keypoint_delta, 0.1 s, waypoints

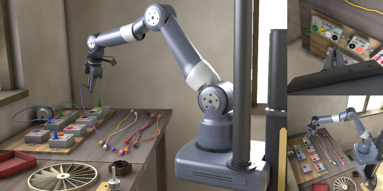R -250 289 1626, -22 93 28, 41 35 -84, 11. Base. Camera 458, -1 20 98, 100 4 0

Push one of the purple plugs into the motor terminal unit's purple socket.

R452505489478500472460489486 B501500501
